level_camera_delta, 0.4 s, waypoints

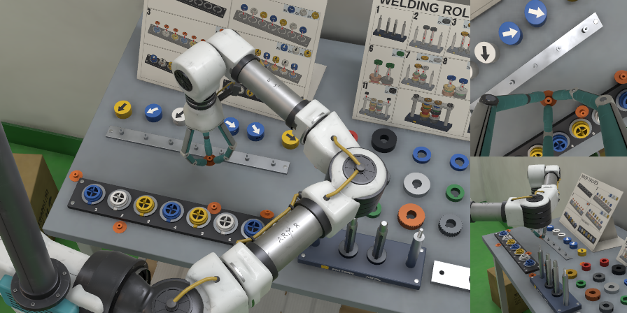R -114 1396 935, 1 100 0, 16 -1 -99, 16, tips 0 -13 198, 13 7 198, -14 7 198. Base. Camera 1468, -4 83 56, 100 4 0

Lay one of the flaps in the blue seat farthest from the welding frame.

R326501464500492501485t500507498i488494496m512495496 B500500500
